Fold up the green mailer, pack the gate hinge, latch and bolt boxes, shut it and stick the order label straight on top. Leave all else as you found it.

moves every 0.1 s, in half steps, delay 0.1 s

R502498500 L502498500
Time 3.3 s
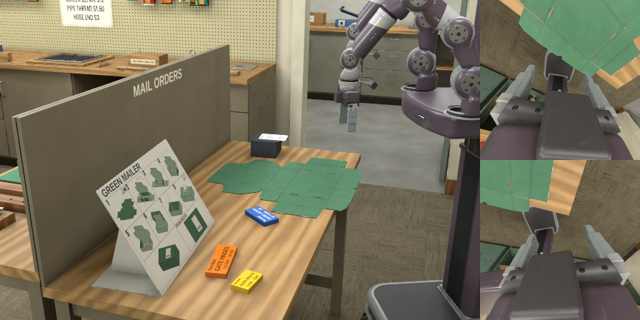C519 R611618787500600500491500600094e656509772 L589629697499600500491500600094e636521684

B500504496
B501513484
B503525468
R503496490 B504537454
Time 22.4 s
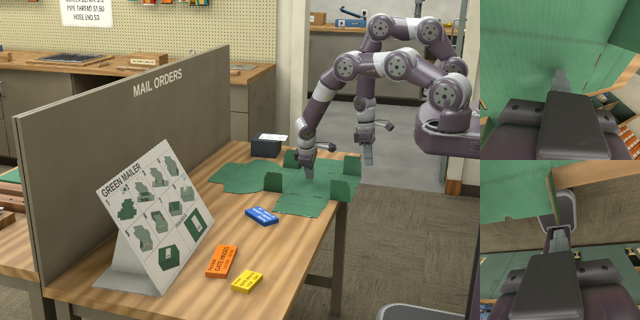C519 R619676727511598486533509594000e622549734 L562684720514591538531459586000e587573675

R494534499500500500500 L504520499
R488504504 L504514497
R483474508500500502500
R479462511
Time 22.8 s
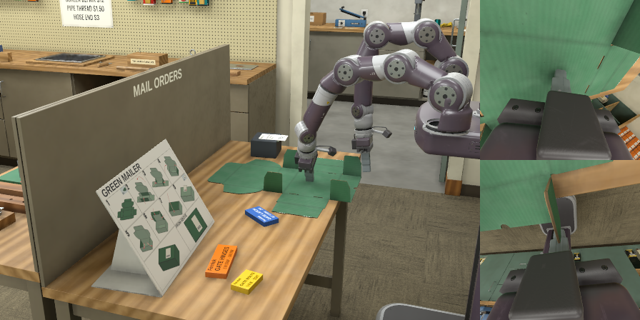C519 R618681727511598486533509594000e619556734 L563686720514591539532459585000e586576676

R475460509503500504500
R469462512
R460464515503500506500
R452468518503502508500
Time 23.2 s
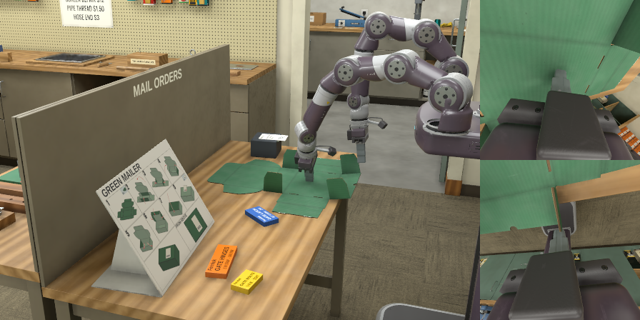C519 R612672730510599487533509594000e619548735 L562686720513591539531459586000e586576675

R446472519503502508500
R440482522503500508500
R438490522503500508500
R438500520503500508500
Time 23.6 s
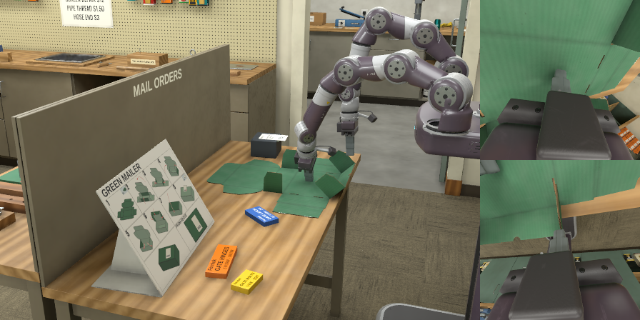C519 R601667734505599489533509594000e619544736 L562686720513591539531459586000e586576675

R444508516
R453514510501500504500
R463516509
R473516508
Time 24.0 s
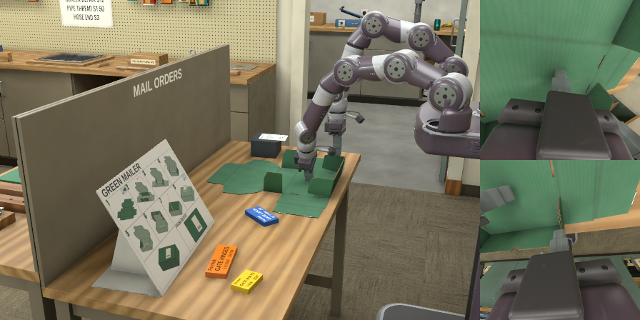C519 R590669737503599489533509594000e616547737 L562686720513591539531459586000e586576675

R478516505
R488512504
R502506500
R539490487
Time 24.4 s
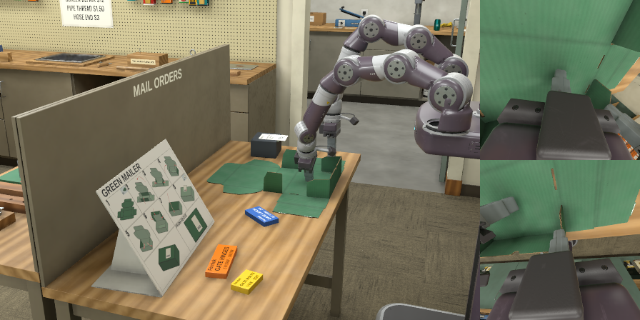C519 R586670738502599490533509594000e615551738 L562686720513591539531459586000e586576676

R574474480500500498500
R595478485497500494500
R591488502497500492500
R556498541
